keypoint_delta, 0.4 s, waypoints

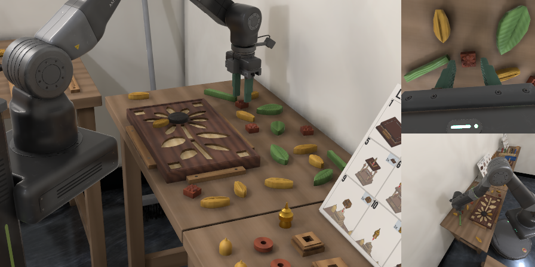R 121 641 1581, 0 100 0, 54 0 -84, 44. Camera 679, 0 44 90, 100 0 0

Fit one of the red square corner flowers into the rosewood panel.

R500513500512499481489499518
